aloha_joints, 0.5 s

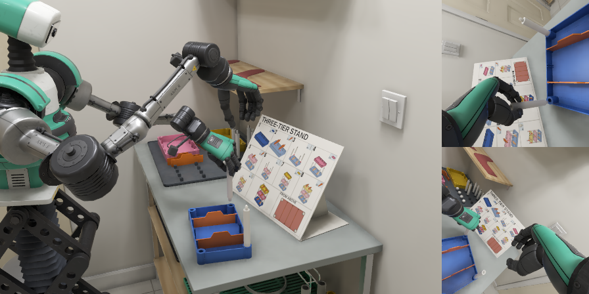R joints 75 50 -44 97 81 -76 -1, 553 -176 398, 12 11 -99, 75 64 16, 29, tips 15 25 124, 21 69 125, 4 69 125, -12 70 122, -28 72 109. L joints 54 27 -61 100 20 -74 7, 559 55 163, 35 39 -85, -72 69 3, 12, tips 15 -32 124, 23 -58 126, 6 -59 125, -10 -42 58, -22 -41 52. Torso joints 325. Base. Camera 380 -1168 694, 12 93 -34, 99 -14 -4
[0.935, 0.466, -1.071, 1.744, 0.355, -1.291, 0.117, 0.12, 0.015, -0.032, 0.124, 0.023, -0.058, 0.126, 0.006, -0.059, 0.125, -0.010, -0.042, 0.058, -0.022, -0.041, 0.052, 1.304, 0.868, -0.775, 1.688, 1.419, -1.326, -0.014, 0.31, 0.015, 0.025, 0.124, 0.021, 0.069, 0.125, 0.004, 0.069, 0.125, -0.012, 0.070, 0.122, -0.028, 0.072, 0.109, 0.325, 0.000, 0.000, 0.000]

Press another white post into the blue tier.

[0.913, 0.467, -1.081, 1.744, 0.314, -1.258, 0.140, 0.00, 0.016, -0.039, 0.123, 0.023, -0.055, 0.125, 0.006, -0.055, 0.124, -0.011, -0.042, 0.058, -0.021, -0.042, 0.052, 1.304, 0.868, -0.775, 1.688, 1.419, -1.326, -0.015, 0.31, 0.015, 0.025, 0.124, 0.021, 0.069, 0.126, 0.004, 0.069, 0.125, -0.012, 0.070, 0.122, -0.027, 0.072, 0.109, 0.325, 0.000, 0.000, 0.000]
